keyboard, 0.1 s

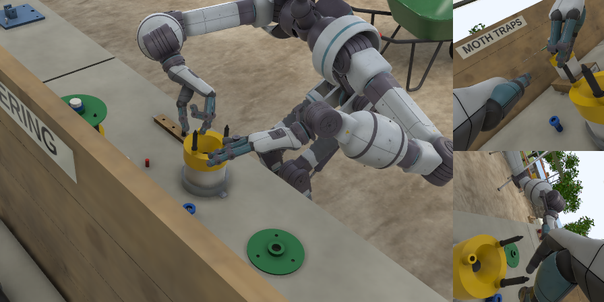R -17 925 1208, -5 83 -56, 95 -14 -29, 15, tips 21 33 153, 23 83 155, 9 55 92. L 128 981 1093, -38 91 -15, 85 41 34, 34, tips 72 -128 92, 37 -174 123, 6 -190 126. Camera 1159, 5 64 77, 100 -8 0

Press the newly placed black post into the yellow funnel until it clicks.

R> a2 r2 w15
